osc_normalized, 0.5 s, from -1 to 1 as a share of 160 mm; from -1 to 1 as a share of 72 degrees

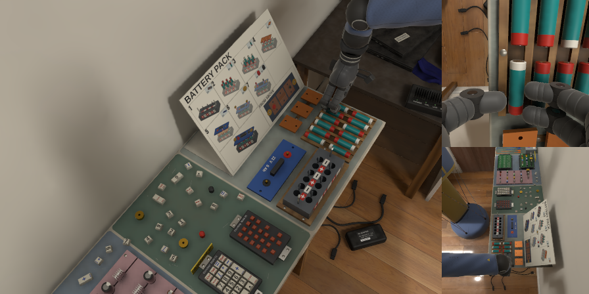R 892 -273 16, -8 15 -99, -48 86 17, 18, tips 0 -21 159, 15 19 159, -15 19 160. Base. Camera 227 318 1092, 53 -15 -83, -40 -91 -9

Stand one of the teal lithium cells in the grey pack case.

[0.000, 0.000, 0.000, 0.000, 0.000, 0.000, 0.90, 0.000, 0.037, 0.000, 0.000, -0.034, -0.001, 0.000, -0.043, 0.001, 0.000, 0.000, 0.000]
